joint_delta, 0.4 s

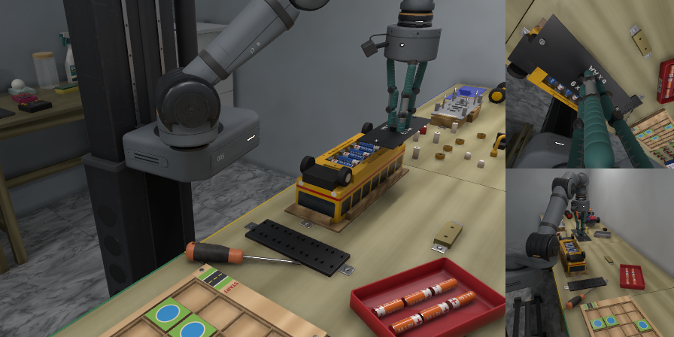R joints 52 -97 41 53 -33 103 -66, 473 199 173, 0 0 -100, 98 -18 0, 19. Torso joints 661. Base. Camera 609 -688 461, -44 79 -42, 87 49 0

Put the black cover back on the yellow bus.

R626339448611535427567481
